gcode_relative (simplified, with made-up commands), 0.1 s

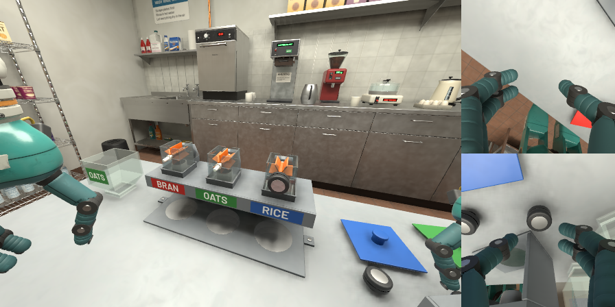R 345 -367 66, -30 11 -95, -35 -94 0, 50, tips 0 -34 145, 12 33 146, -12 33 147. L 344 223 164, 1 1 -100, 33 -94 0, 50, tips 0 34 145, 12 -33 147, -12 -33 147. Base. Head 0 23. Camera 201 0 341, 92 0 -39, 0 -100 0

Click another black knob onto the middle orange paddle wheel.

T1 G91 G1 X0.6 Y0.1 Z-8.3 A0.0 B0.0 C0.0 S44.6
T1 M100 (index) 0.0 1.0 0.0
T1 M100 (middle) 0.0 1.0 0.0
T2 G91 G1 X0.0 Y0.0 Z0.0 A0.0 B0.0 C0.0 S50.0
